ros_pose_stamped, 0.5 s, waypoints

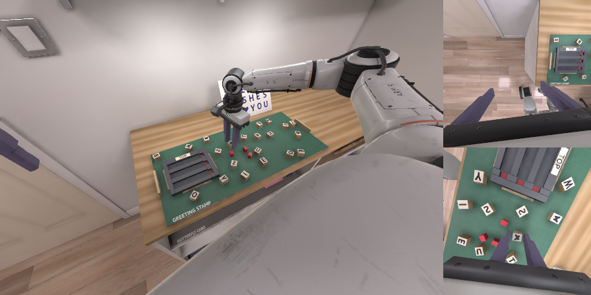R 477 -337 41, -1 -1 -100, 100 7 -1, 36. L 440 199 297, 0 0 -100, 0 -100 0, 128. Base. Camera 135 -46 493, 55 -39 -74, -58 -82 0
right_pose: {position: {x: 0.4770, y: -0.3370, z: 0.0413}, orientation: {x: -0.681, y: -0.733, z: 0.004, w: 0.000}}
right_gripper: {position: 0.0355}
left_pose: {position: {x: 0.4400, y: 0.1993, z: 0.2968}, orientation: {x: 1.000, y: 0.000, z: 0.000, w: 0.000}}
left_gripper: {position: 0.1280}
base: {forward: 0.0000, left: 0.0000, turn_left: 0.000}

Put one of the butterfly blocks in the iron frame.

right_pose: {position: {x: 0.4772, y: -0.3371, z: 0.0347}, orientation: {x: -0.681, y: -0.733, z: 0.003, w: 0.000}}
right_gripper: {position: 0.0215}
left_pose: {position: {x: 0.4401, y: 0.1989, z: 0.2968}, orientation: {x: 1.000, y: 0.000, z: 0.000, w: 0.000}}
